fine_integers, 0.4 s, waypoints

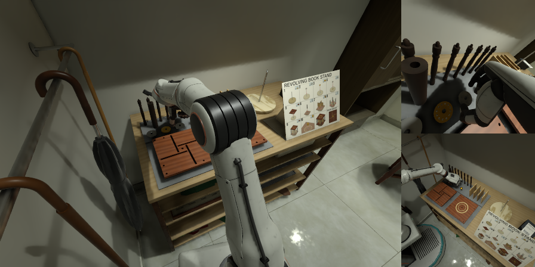R 772 121 884, 8 11 -99, 78 -63 0, 37, tips 21 26 165, 22 106 166, 9 62 106, -14 57 94, -30 55 85. Base. Camera 24 141 1463, 72 -14 -67, -19 -98 0
77217,12055,88437,-27738,-13297,-1890,3659,2113,2617,16533,2161,10642,16603,880,6170,10557,-1400,5711,9409,-3009,5548,8476,0,0,0

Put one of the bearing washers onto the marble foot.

77226,11641,85601,-27739,-13299,-1890,3667,2106,2609,16531,2152,10671,16629,855,6168,10526,-1387,5713,9422,-2982,5556,8471,0,0,0
